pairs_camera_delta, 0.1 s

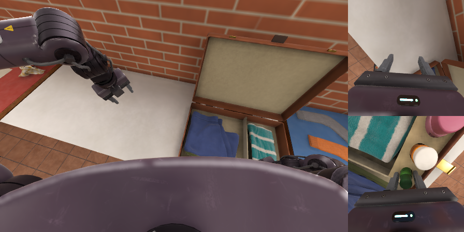R 436 290 602, 0 48 88, 32 83 -45, 40. L -221 -90 506, 0 24 97, 75 -64 16, 69. Base. Camera 735, 0 -49 -87

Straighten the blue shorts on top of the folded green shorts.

R: position x=+1 y=-2 z=-3 rotation rx=+0.1 ry=+0.0 rz=+0.0 | L: position x=+0 y=-2 z=-3 | base forward=+0 left=+0 turn_left=+0.0
